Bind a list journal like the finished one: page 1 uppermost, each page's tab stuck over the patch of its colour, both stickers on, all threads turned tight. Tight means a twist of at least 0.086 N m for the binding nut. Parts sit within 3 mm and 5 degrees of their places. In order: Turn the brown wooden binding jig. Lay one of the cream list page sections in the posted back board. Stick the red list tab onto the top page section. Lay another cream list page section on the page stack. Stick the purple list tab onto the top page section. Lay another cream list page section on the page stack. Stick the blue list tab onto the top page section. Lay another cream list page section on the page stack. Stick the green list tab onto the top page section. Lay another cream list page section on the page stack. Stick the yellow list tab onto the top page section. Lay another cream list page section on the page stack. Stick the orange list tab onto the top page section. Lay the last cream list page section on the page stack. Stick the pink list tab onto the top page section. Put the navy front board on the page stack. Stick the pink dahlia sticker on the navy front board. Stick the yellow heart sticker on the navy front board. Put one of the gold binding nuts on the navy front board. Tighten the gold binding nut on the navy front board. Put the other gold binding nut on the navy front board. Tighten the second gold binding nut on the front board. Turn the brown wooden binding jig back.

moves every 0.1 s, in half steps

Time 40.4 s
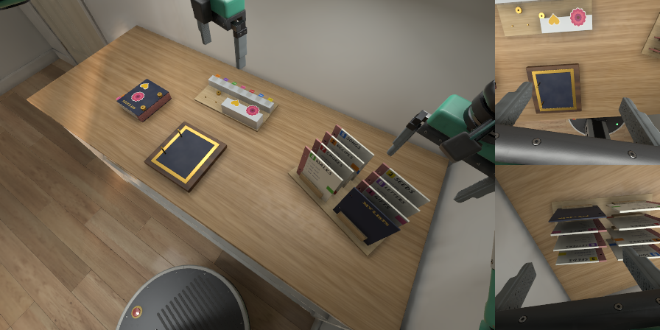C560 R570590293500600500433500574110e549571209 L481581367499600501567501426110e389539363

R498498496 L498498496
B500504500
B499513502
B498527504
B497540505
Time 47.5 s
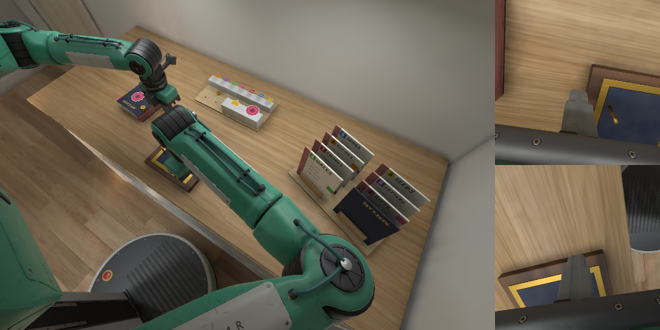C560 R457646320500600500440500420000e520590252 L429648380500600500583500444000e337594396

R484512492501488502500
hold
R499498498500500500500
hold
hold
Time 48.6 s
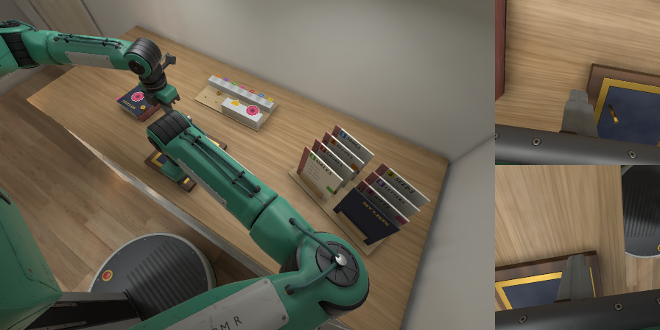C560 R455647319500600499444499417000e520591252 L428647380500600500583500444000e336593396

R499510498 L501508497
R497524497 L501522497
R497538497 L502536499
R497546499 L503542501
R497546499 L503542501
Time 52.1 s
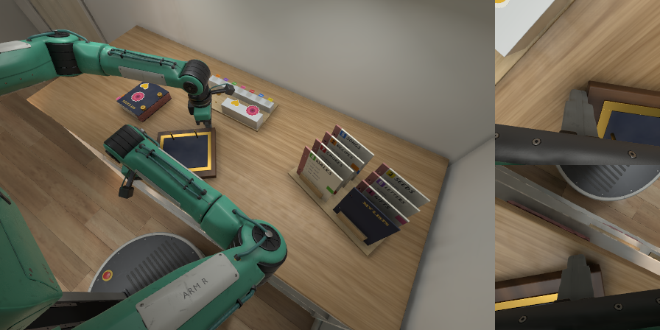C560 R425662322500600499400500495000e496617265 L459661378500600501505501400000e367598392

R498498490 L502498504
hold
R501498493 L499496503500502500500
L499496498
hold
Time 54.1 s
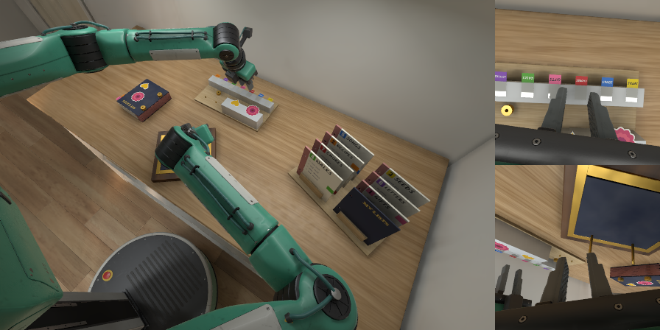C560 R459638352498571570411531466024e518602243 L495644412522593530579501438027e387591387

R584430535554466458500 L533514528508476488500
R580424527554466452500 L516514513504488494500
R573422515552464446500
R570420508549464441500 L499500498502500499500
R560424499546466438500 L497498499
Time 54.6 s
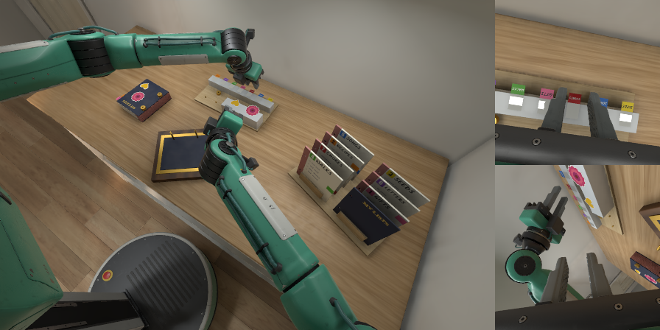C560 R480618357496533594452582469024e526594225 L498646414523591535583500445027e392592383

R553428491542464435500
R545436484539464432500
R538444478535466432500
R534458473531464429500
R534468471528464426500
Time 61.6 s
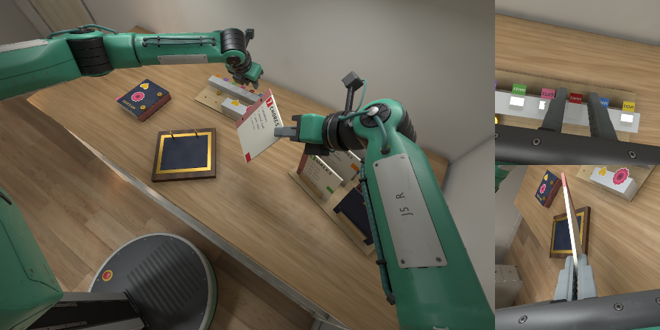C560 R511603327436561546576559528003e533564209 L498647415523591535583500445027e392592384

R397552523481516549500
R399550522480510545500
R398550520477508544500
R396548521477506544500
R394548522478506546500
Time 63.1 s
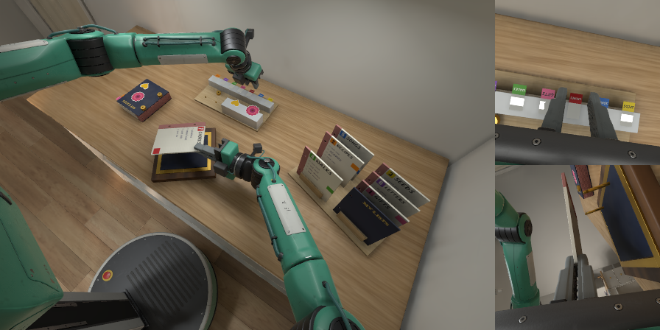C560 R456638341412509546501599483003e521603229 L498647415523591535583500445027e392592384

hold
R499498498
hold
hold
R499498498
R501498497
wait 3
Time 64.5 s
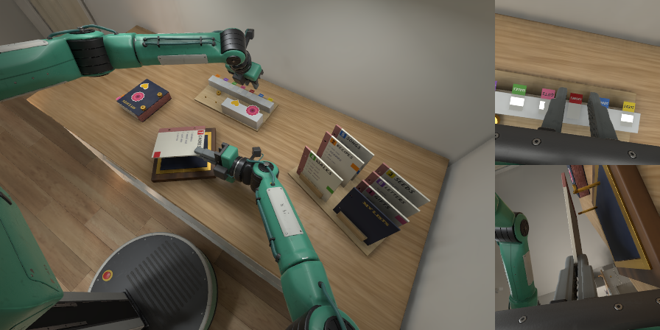C560 R455642340411508545500599483003e520605229 L498647415523591535583500445027e392592384

R497516497 L500514500
R497518499 L499520498
R497518499 L499522498
R497514499 L497518499
R499510498 L497512499
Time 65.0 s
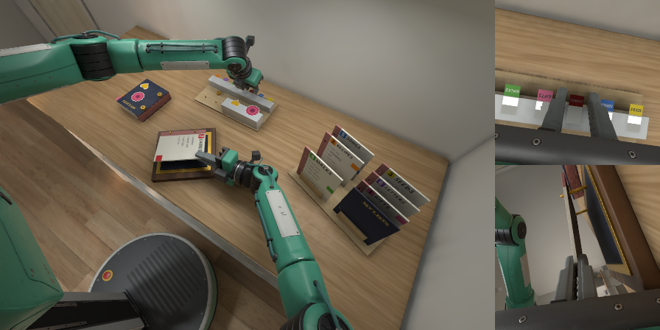C560 R455647340411508545500599483003e519608229 L498652415523591535583500445027e392594382

R499504498
hold
hold
L497498499500500500489
hold
hold
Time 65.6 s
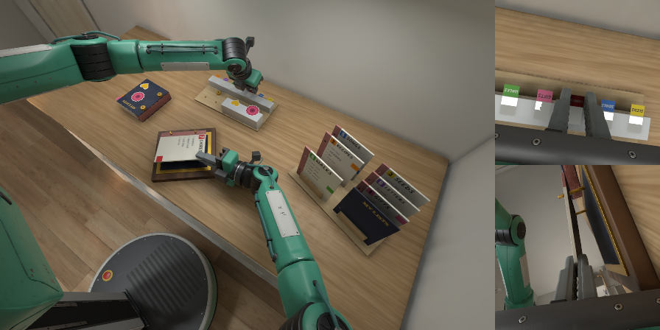C560 R455647340411508545500599483003e519608229 L498653415523591535583500445018e393595382

hold
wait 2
R497498499502500499518
hold
R497498499500500500500
hold
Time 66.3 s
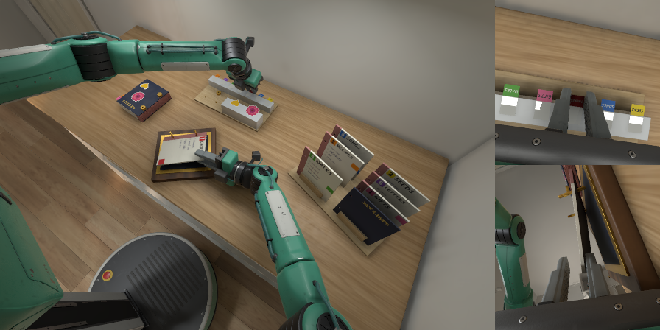C560 R455647340411508545500599483021e518608229 L498653415523591535583500445018e393595382

R500498500500500500518
hold
hold
R497498499
R497498499500500500517
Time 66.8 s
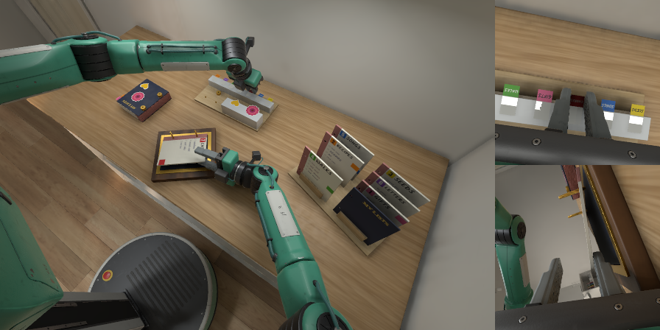C560 R455647340411508545500599483050e518608229 L498653415523591535583500445018e393595382

hold
hold
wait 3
R501498493 L499488498
R506498482 L497478499
R513498469 L493462492502506499500
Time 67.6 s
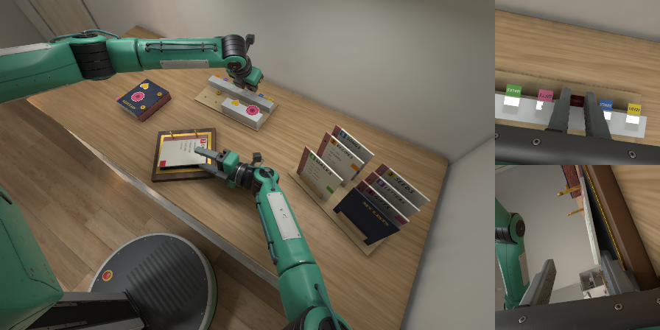C560 R456647338411508545500599483056e519608228 L498650415523591535583500444018e392594383

R520494459 L485454480502516499500
R523478452 L473450461500532500500e456484529
R529462445500500500468 L458456444500546500500
R540446438 L444464428500560500500
R547438435e525448436 L438472417500568500500
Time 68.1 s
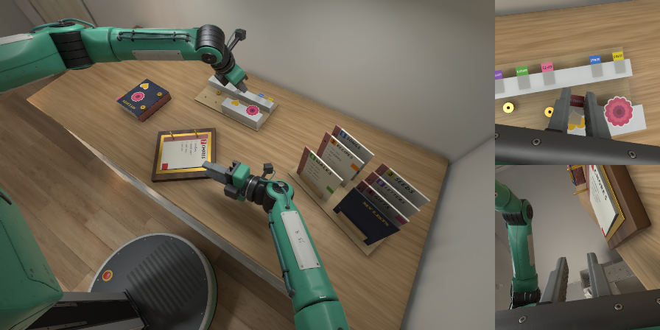C560 R465638323411508546500599483024e523602214 L488639401535590524556501417018e377591391

R555436430 L436476412500572500500
R561440427502498499500 L433484406497574499500
R570446433503496492500 L431492405497576499500e426494515
R577454440507492484500 L429496406500576500500e434492512
R587462454512488476500 L430500408500574500500e443494508
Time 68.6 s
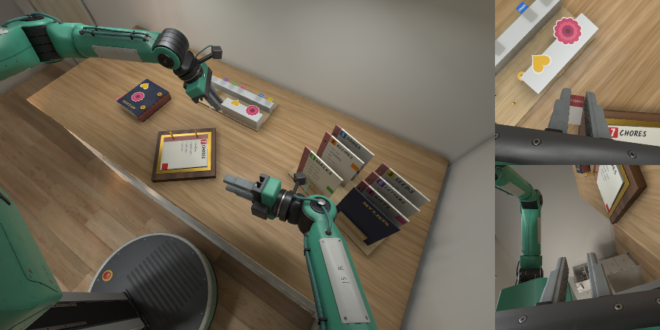C560 R483625306411514543509599487024e527587195 L470637378542590497491501400018e356590397

R599468462514484466500 L426502405498576501500
R603472466518480460500 L427502407498576501500
R606476467517480458500 L425502407499576498500
R606478469517480458500 L425506407499574498500
R607476471519480457500e509464511 L424512410498574501500
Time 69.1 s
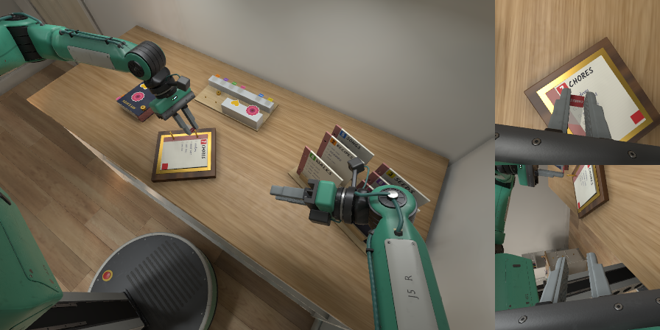C560 R511618296414541532545589506024e529576192 L450638354531591471430501429018e344590397

R610476472519480456500e508460510 L422520411498576501500
R609478475519480456500 L425524412500574500500
R610484483520480453500 L428526419500568500500e503510497
R615490492521478452500 L435528427500562500500e507510497
R618494499521476450500 L449532445500546500500e508514494
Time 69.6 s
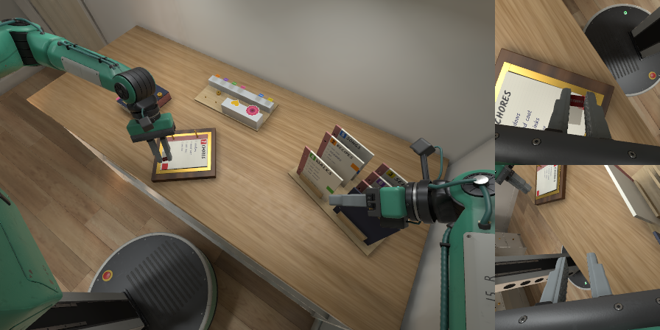C560 R542614291432568528573561531024e531568195 L431645333508591459401501483018e343592397

R620498507522476448500 L466532464498530501500e507516495
R623498510523476445500 L482526482498516501500
R622498513522478448500 L493518494
R616496513523478450500 L497508499
R602498512520480453500
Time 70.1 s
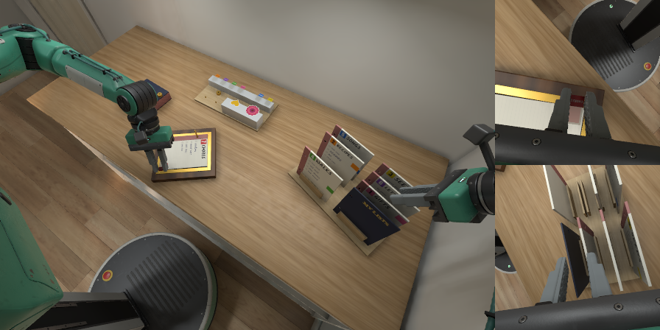C560 R574613292463587532582515555024e532564203 L428651330503590457400500493018e344595396

R575498508513486464500
R548498506510490477500
R521498504 L498500501
R505498502502498495500
R499498503
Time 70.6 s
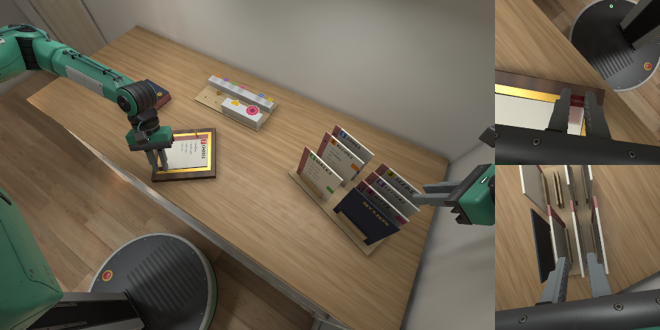C560 R583613293474590535580500560024e533564206 L428651330503590457400500493018e343595395

hold
R496500502
R498510501499502503500
R498524501
R498540501497500503500 L496506502502500499500
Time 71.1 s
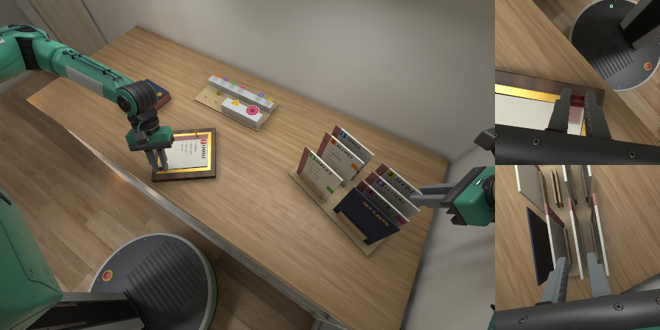C560 R583617294473590535580501560024e533565207 L428651330503590458400500493018e343595395

R496552500497500503500 L496514502503502501500
R496552500 L494522502503504503500
R497542499 L496524502
R497528497 L496518500503502501500
R495514498 L497510499
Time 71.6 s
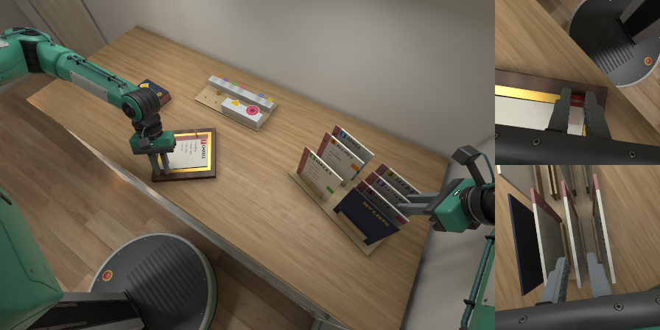C560 R583629293471590534580503560024e532570209 L428656331501592460400499495018e344597395

R496504500 L498502501502500499500
hold
hold
R497498499500500500476 L497500499500500500508
hold
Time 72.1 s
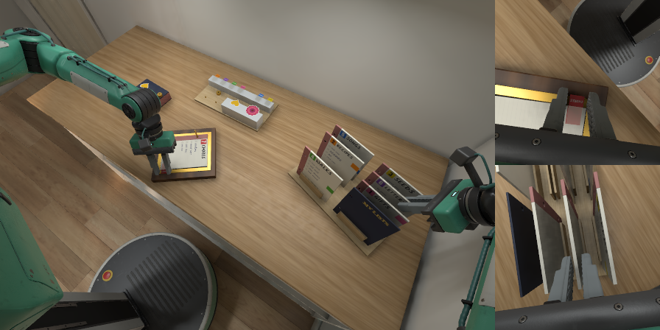C560 R583629293471590534580503560004e532570209 L428657331501592460400499495026e345597395

hold
R496496500
L497496499
L497490499
L498484501
L497486508
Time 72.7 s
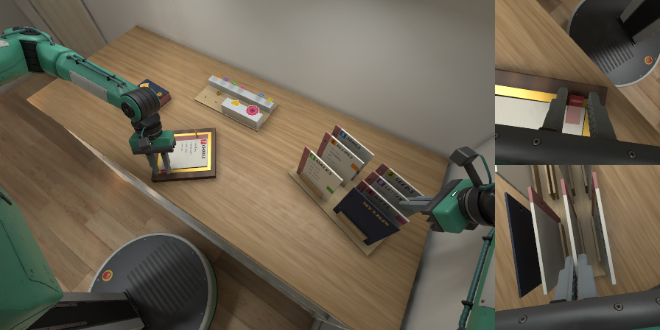C560 R584629294472590534580502559003e532570209 L428655331501592460400499495026e345596395

L497492514499500498474
L496494517499498498500
L495496515499498498500
L497504510
L499512503
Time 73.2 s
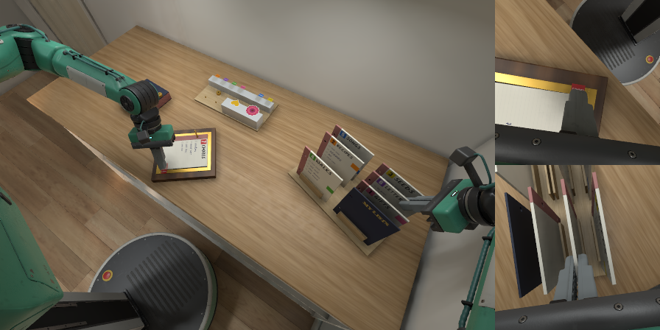C560 R583629294472590534580502559003e532570209 L428654334502591460400500494000e342595395

L497516499
L497516499
hold
hold
hold
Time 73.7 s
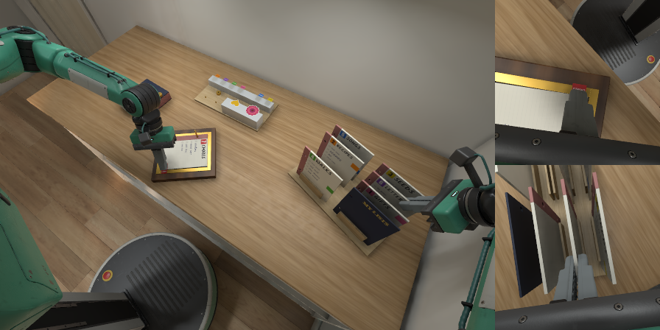C560 R583629294472590534580502559003e532570209 L428656334502591459400500494000e342596395

R496488500 L497502499
R496476500 L498494501
R497452499 L500476506502494499500
R496432500 L507458517501486497527
R495408498502500499500e505460502 L518450538499470498500
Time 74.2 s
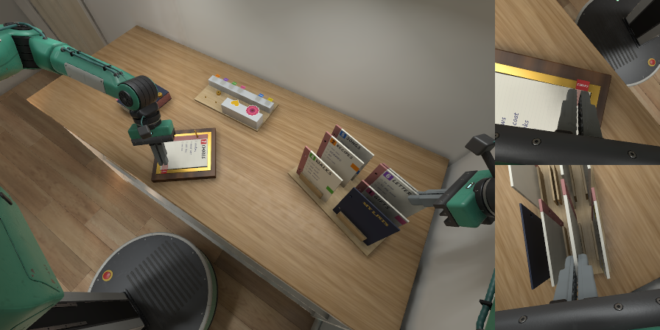C560 R583618294471590534580503560003e533567209 L430650337506592460401501487014e341594396

R495396498 L529454560500454500500
R492388501 L537458580500442500500
R485390506502498499500 L543464588500434500500e483474507
R474392511 L545470594500430500500
R460394514500500500500 L546476596500430500500
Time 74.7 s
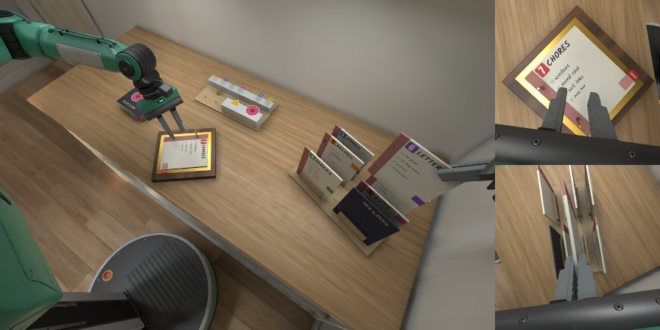C560 R580590295472590535580501560003e533556207 L441641359527592470424500434027e336588398

R450400516 L545482600499428498500
R445414518497502503500 L545488598501428497500
R434446523495504513500 L544490601502426499500
R422480526491508521500 L544492601500426500500
R410516528486512529500e502508514 L544492603500426500500e534498503
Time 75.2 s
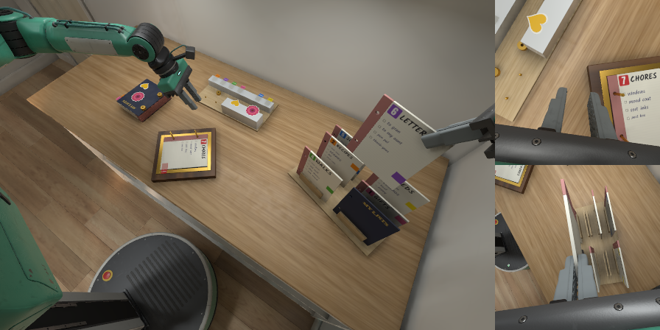C560 R563576301464588532582513556003e533550208 L454638386540591493482500402027e337587398

R402538529483514537500e501518519 L544492601502426499500e545498503
R398550531482516540500e502528521 L541496600502426499500e550502501
R396554532482516540500 L540502603502426499500e558510498
R399550533481516538500 L539508601502426499500e566508497
R397552534482516540500 L538514599500426500500
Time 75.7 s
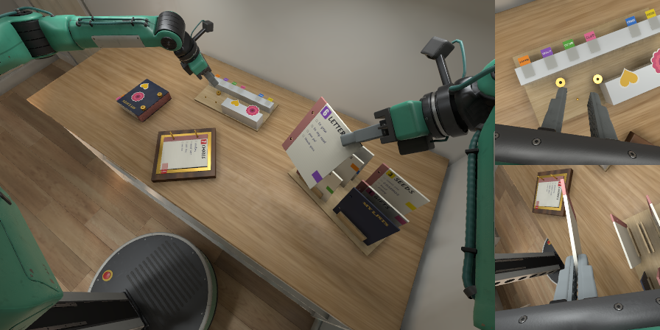C560 R536589311439575524577550539003e533557211 L466638413536591521549501413027e350588398

R397550534482516540500 L534518594500430500500
R399550533481516538500 L530522585503436501500
R399550533483514537500 L525526566503450501500
R401550532484514535500e496544528 L516528543502466499500
R403550533485514532500e495540524 L505524522502482499500
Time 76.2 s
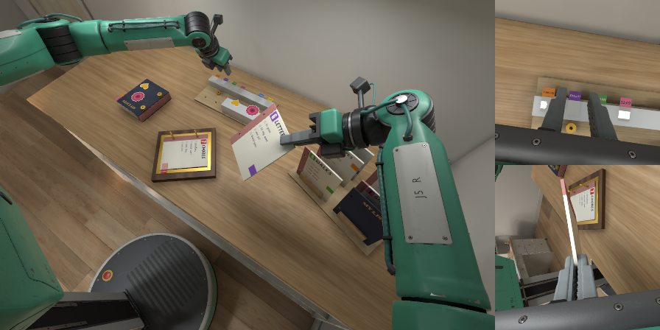C560 R510603320420554524559579519003e533568216 L473645431523591535583501444027e367590394

R402550534486512529500 L500516504
R402550534486512529500 L497508499
R404550535484512530500 L499502498500500500500
R406550534485514532500
R406550534487514531500
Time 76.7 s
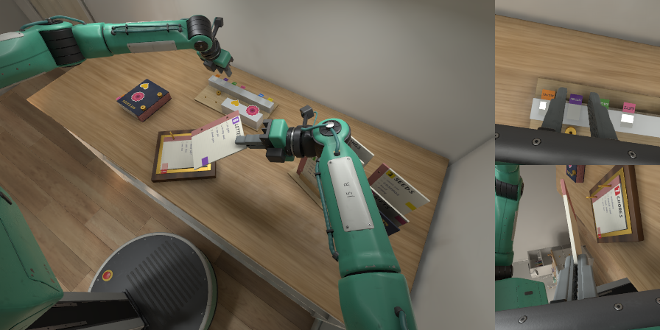C560 R485617330410533528535594501003e530582222 L473647432522591535583501445027e369592394

R408550534486512529500
R406550534486512529500e476556536
R406552534486512529500e471562534
R412550532485512528500
R424552527486510525500
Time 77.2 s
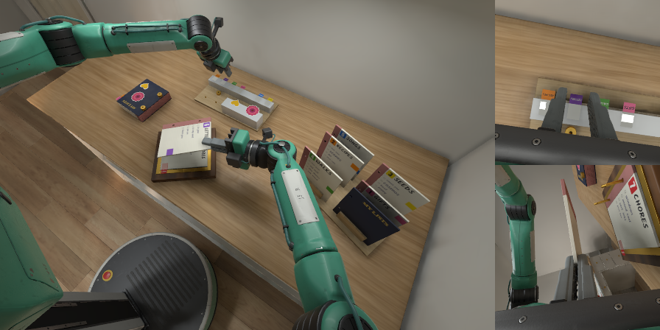C560 R461631340407512535507599486003e523598231 L473647432522591535583501445027e369591394

R442550522491510519500
R466542512496506510500
R483534505498502505500
R494520500
R497510499
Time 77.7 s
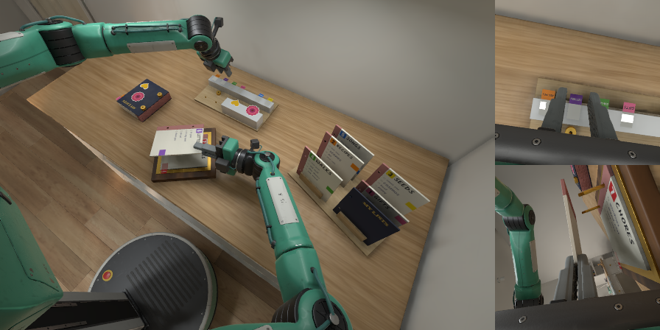C560 R455640343407506537499598483003e517608234 L473647432522591535583501445027e369591394

hold
hold
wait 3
L500498496
hold
hold
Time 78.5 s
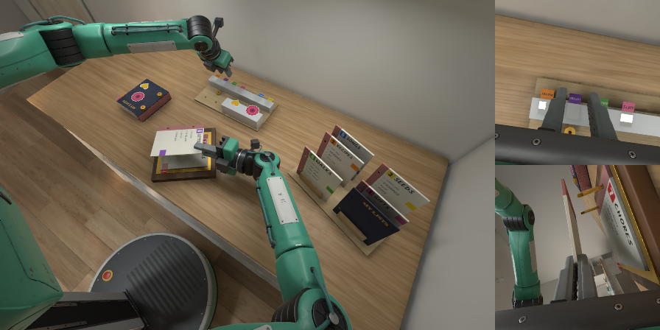C560 R455641343407506537500598483003e517608234 L473647431522591535583501445027e369592394

hold
R498504496
R500508496501500497500
R500512496 L497506499
R501514497 L497514499499500498500
R498518496 L497522499
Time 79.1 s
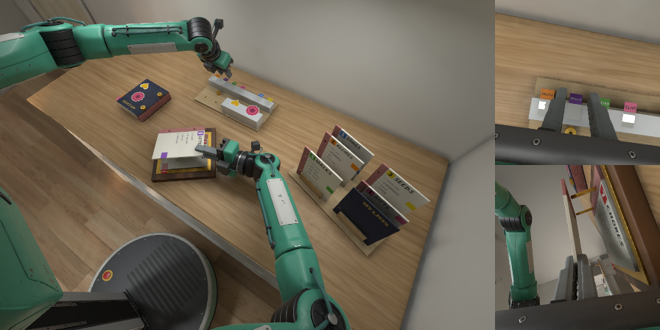C560 R455643343408507537501599483003e517609234 L473648431523591535583501445027e369592393

R499516498 L498522501
R499514498 L499518498
R499512498 L499510498
hold
hold
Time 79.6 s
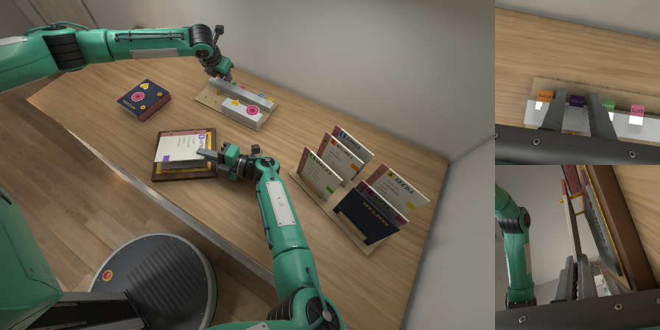C560 R455647343408507537501599483003e515611235 L473653431523591535583500445027e369594392

hold
L499498498502500499489
hold
L497498499500500500500
hold
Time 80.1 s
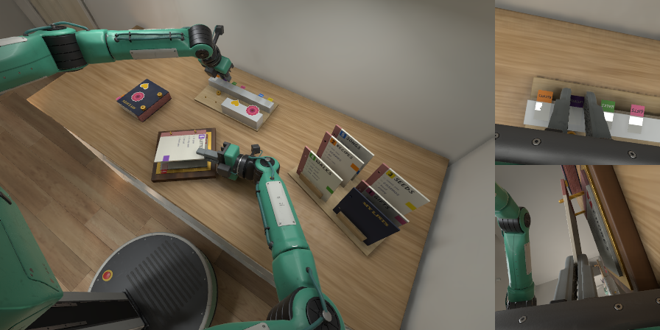C560 R455647343408507537501599483003e515611235 L473653432523591535583500445018e369594392

hold
hold
R499498498500500500521
hold
hold
hold
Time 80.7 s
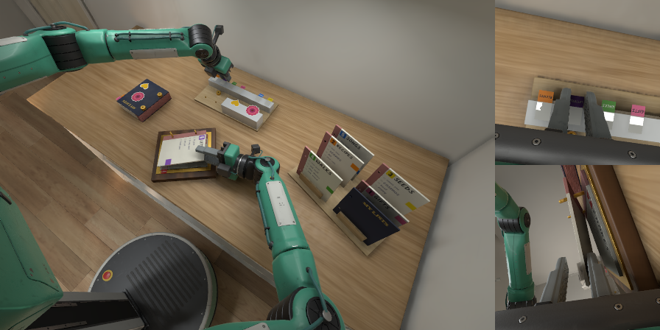C560 R455647343408507537501599483024e516611235 L473653432523591535583500445018e369594392

R499498498500500500521
hold
hold
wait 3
R501498493 L499490498
R507498486 L498478496e506488504
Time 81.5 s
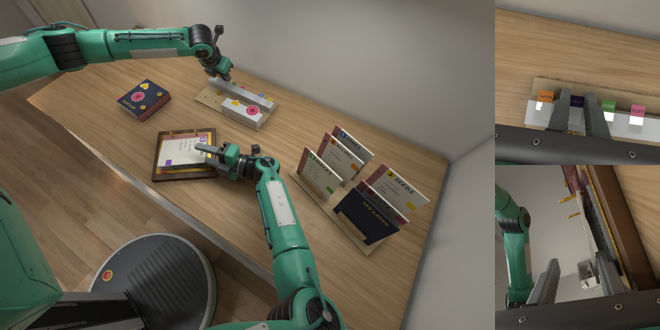C560 R455647342408507537501598483045e516611234 L473652432523591535583500444018e369594393

R517498473 L497466488500506500500e497482508
R524496464 L493462477500516500500
R531484459501500497500 L485466454500532500500
R535470458503498492479 L476474432500546500500
R540454466511494480500 L471488413500560500500
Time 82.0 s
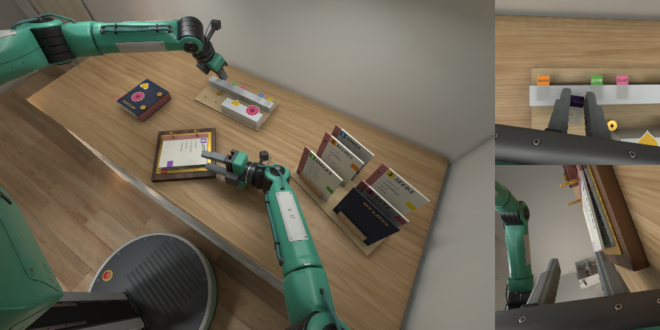C560 R461645335408508538502599483045e520607225 L471645425529591531573500431018e360591396

R546444475518488469500e536434487 L468494401500568500500
R559440485524482458500 L466496395500572500500
R571444493527480450500 L465492393500574500500e448488506
R580448495529482449500 L464488392500576500500
R588450494526482453500 L462484392498574501500
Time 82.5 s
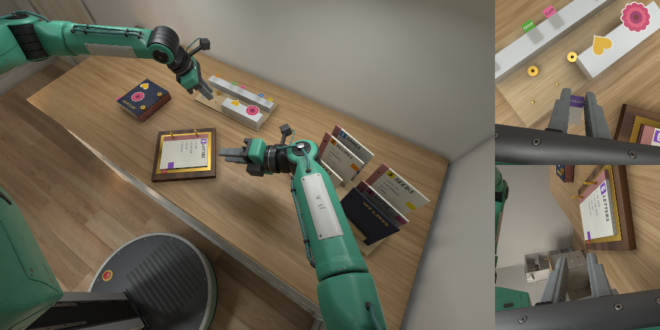C560 R479630330412538529542591507024e528588222 L461643396542591506511501401018e344589398

R595450495525482455500 L460482391498576501500
R598450497523484456500 L460482391500576500500
R601452498523486456500 L460484391500574500500
R601452498524484458500 L458486392498574501500
R602456497522484459500e507452501 L458494392498576501500e507496501
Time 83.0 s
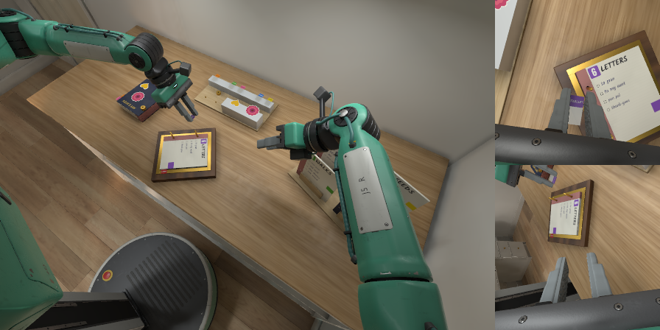C560 R506617328430565529571562533024e532573220 L449639368535591478445501416018e338587398

R602464497519486462500e504460500 L457504395500576500500
R608478499519488466500e502472506 L457512395500574500500
R610490498518490469500 L455520395501572502500
R612496499516490470500 L458526403500570500500
R611502497515490472500 L461530415500562500500
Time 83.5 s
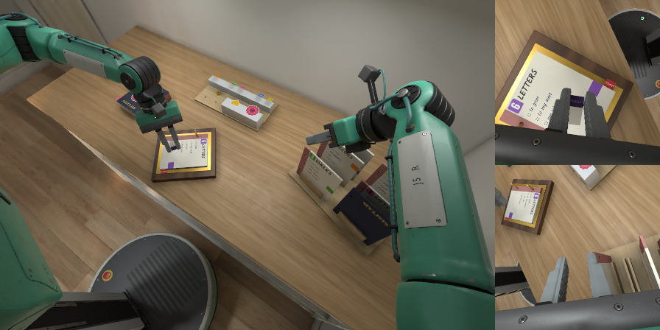C560 R535612328449579534581531549024e533566220 L438643341513592462405501470018e344590397

R612504499515490472500 L469532435498546501500
R612502499513492473500 L478532457498530501500
R603500499514492475500 L490524480500516500500
R592500499512492478500 L495518493
R567500500510494483500
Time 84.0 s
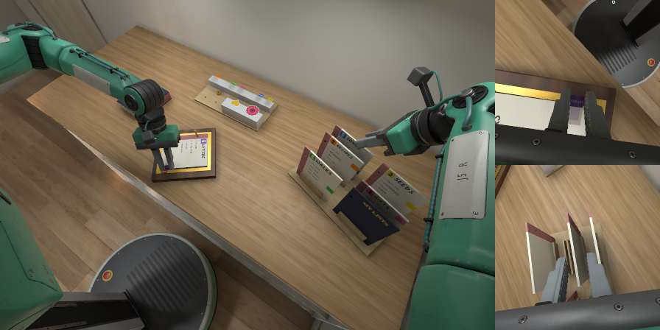C560 R564613327465585540581506559024e532565226 L433651331502591460400500495018e349594396

R541498500506498489500
R517498499502500495500
R504498498501500497500
hold
hold
